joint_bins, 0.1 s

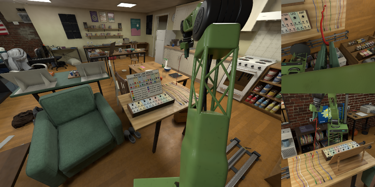R joints 13 29 67 -15 78 -42, 887 -250 1277, 4 -26 -96, 51 -82 24, 9. Torso joints 554. Base. Head -2 35. Camera 28 191 1493, 82 -3 -57, -3 -100 0

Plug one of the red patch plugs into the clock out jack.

128 128 128 128 128 128 0 128 117 150 125 128 128
